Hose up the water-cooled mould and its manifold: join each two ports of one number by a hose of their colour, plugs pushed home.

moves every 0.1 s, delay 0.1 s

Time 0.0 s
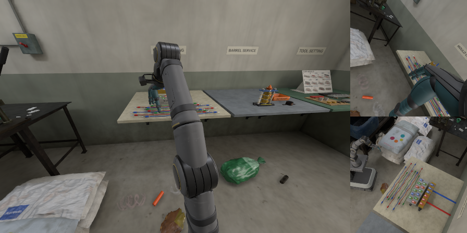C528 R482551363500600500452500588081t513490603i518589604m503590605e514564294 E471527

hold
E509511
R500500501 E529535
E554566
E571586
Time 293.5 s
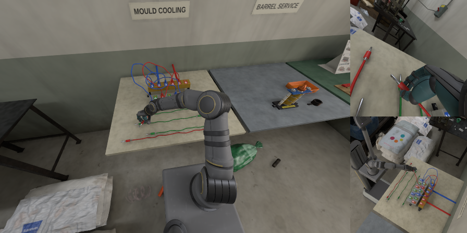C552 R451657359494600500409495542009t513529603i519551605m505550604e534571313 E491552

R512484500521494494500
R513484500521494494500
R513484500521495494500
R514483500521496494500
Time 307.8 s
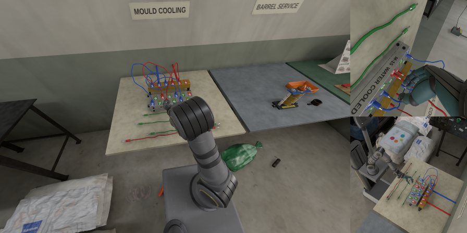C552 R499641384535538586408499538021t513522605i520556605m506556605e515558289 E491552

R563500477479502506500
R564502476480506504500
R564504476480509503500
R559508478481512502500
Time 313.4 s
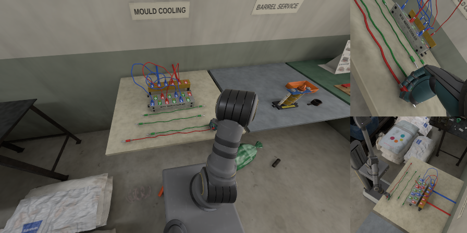C552 R567669354507599507460496592010t512527604i521550606m505548605e542559299 E491552

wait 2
R500511501
R500512501t502510497i499494498m500497498
Rt501509498m500497499
Rt501508498i499495498m500498499
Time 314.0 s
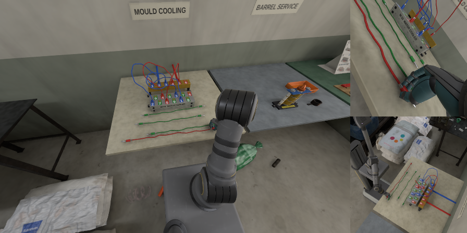C552 R567669354507599507460496592010t512526604i521549606m505548605e543560300 E491552

Ri499496499
Rt501507499
hold
hold
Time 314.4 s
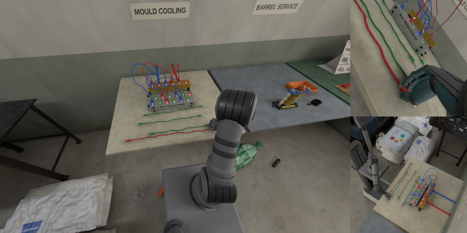C552 R567669354507599507460496592010t512526604i520549605m506548605e543560300 E491552

R500509500t502512497i499494498m499496498
R500507500t503520493i498490496m499492496
Rt504526490i497487495m499489495
R500505501
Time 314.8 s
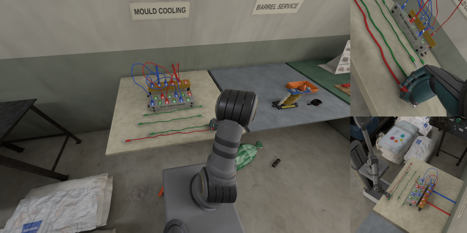C552 R567669354507600507460496592009t511527604i520549605m505548604e542559299 E491552

R498499501
R496490500
R493475500
R491463498
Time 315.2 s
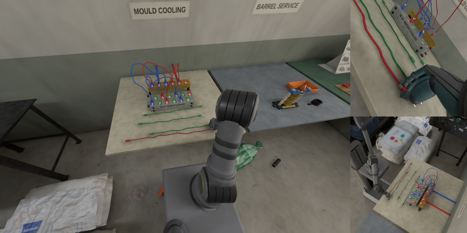C552 R566667353507600507460496591008t511528604i519549606m505548605e542559298 E491552

R492470499
R495484500
hold
R500499501
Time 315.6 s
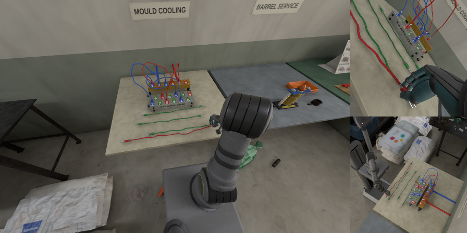C552 R564658353507599507460496592008t512528604i519549606m505548605e541554288 E491552

hold
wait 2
R497494505502503506500
R495488509505507512500
R493483513507510517500
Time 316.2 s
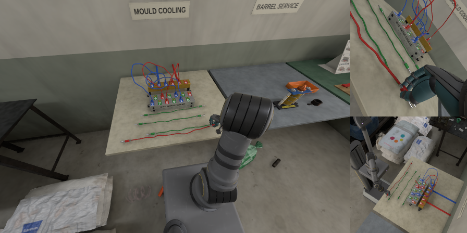C552 R564658353505600508460495592008t512528604i519549606m505548605e541553288 E491552

R492481515507511519500
R492481515507511520500
R492480516508511520500
R492481516508511520500
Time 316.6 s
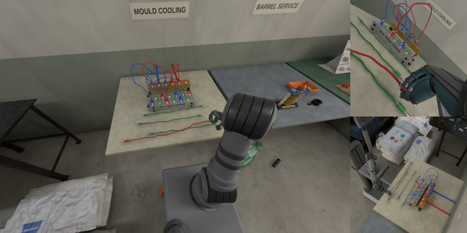C552 R561651358486598516475481595008t512528604i519549606m505548605e542553287 E491552

R491481516507511520500
R490481516506510521500
R490481517506510521500
R490481518506510521500
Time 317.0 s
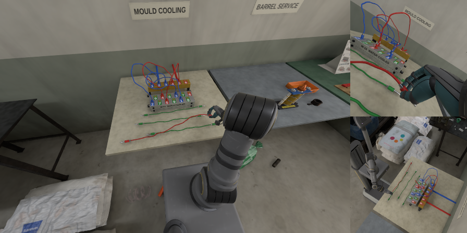C552 R557644364466590528493468595008t512528604i519549606m505548605e543554287 E491552

R489482518506510521500
R488483519505510522500
R487484520505510522500
R486486521505510522500
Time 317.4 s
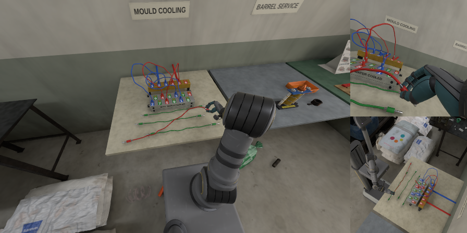C552 R553638370448577538513463592008t511528604i519549606m505548605e543554289 E491552

R486487521504510521500t503524490i498487495
R485489522504510521500
R484491522504511521500
R484493523504511522500
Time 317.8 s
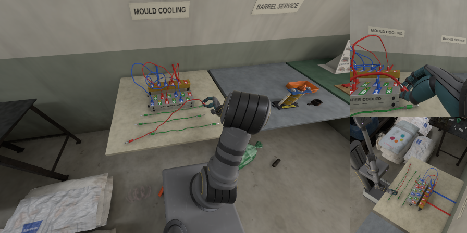C552 R548632377436560549533464587008t511528604i519549606m505548605e542555292 E491552

R485494523504511522500
R485495523504511521500
R485496523503511521500
R485498524503512521500e489509515
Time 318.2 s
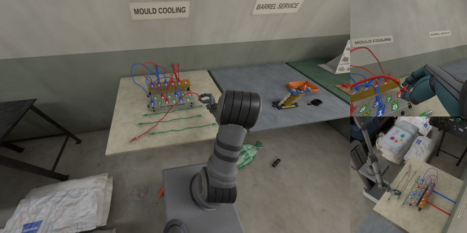C552 R543629385430539560553472580008t510528604i519548605m505548605e541557296 E491552

R485498526504512521500t505524490m499488494
R484500533504512520500
R482500543503511518500
R482502554502507513500
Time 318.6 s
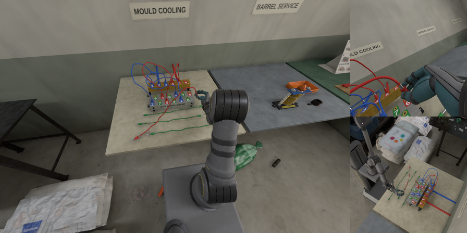C552 R538627394432519571569484571008t509528604i519548605m503548605e537561302 E491552

R483503563501504507500
R484504568
R484504570
R485504569
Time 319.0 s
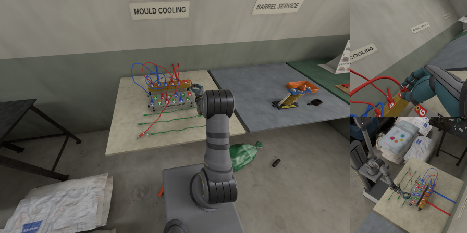C552 R532628414435510575575491566008t509528604i519548605m503548605e535570311 E491552

R486505567
R488505558t507524490
R490506546
R494504529
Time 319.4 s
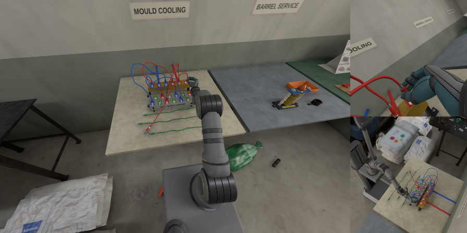C552 R527630437435510575575491566008t509528604i519548605m503548605e534584321 E491552

R497502515
hold
R500500502
hold
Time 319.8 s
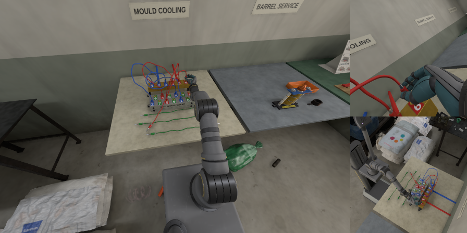C552 R525630444435510575575491566008t510528604i519548606m503548605e534591325 E491552

hold
hold
hold
hold
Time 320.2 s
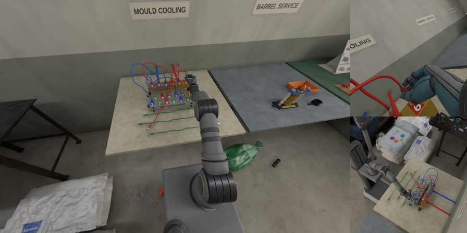C552 R526630444435510575575491566008t510527604i519548606m503548605e534591325 E491552

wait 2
R499501506498500501500
R499501511496500502500
R499502514495500503500
R499501515495500503500
R499501515495500503500
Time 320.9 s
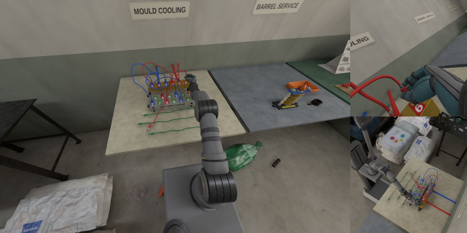C552 R525631447435511575575494566008t510527604i519548606m503548605e534593325 E491552

R498501515495500503500i498487494m502488493
R499502510
R500503505
R500505502
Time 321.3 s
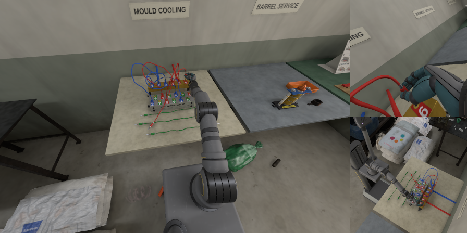C552 R525631451434513574575501566008t510527604i520547605m507548605e536598327 E491552

R499506501t506525490i497489496m496489495
R499506501
R499506501
Ri498488495m499488493
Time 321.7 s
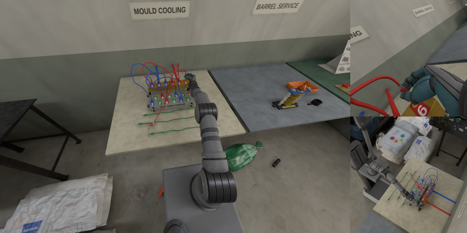C552 R525633452434513574575501566008t510527604i519548605m505548605e536599327 E491552

hold
hold
R499505500t508529487i498485494m501485492
R499509500t509538478i497480490m501481488
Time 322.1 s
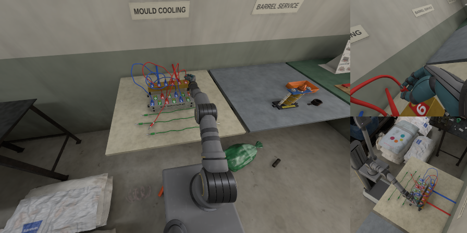C552 R525634452434513574575501566008t510528604i518548605m503548605e536600327 E491552

R499513500t510539477m500480487
R500513500t509540476i497479489
R500512501i495479489
hold
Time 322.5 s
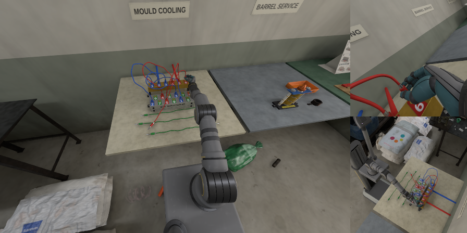C552 R525636452434513574575500566007t512528604i521547605m506548605e536602328 E491552

hold
hold
R500502501t504522491i497489495m499489494
R500500501t500499500i500499500m500499500
R499496501i500501500m500501500
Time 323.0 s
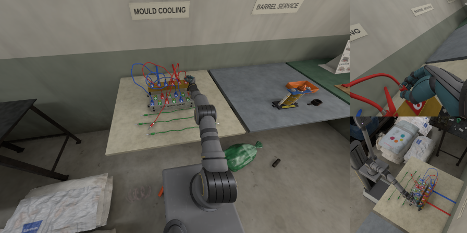C552 R525637452434513574575501566008t512528604i521548606m507548605e536603328 E491552

R499492501t500499500i500502500m499502500e495494499
R498489501t500499500i500502500e495493498
R498487501t501498500i500503500m500503500
R498489501t501497500i500505500m500505500
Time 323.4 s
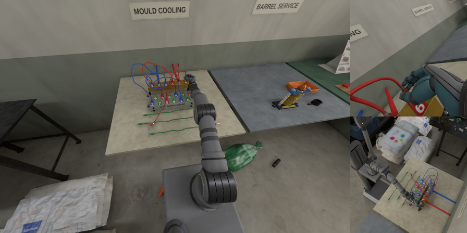C552 R525635452434513574575501566013t511525605i521550606m506550605e535601327 E491552

R498489502501500499500t501499500
Rm499502500
Rt501501500i499501500
R499499501
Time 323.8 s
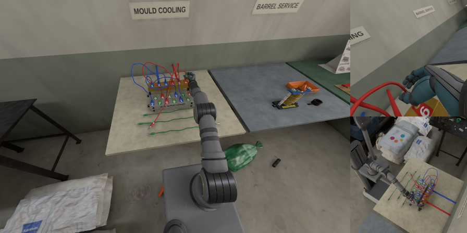C552 R525631452434513574575500566018t512523605i521554606m506554605e534599327 E491552

hold
hold
Rt500504500i500496500m500498500
Rt500506500i500494500m500496500
Ri500494500
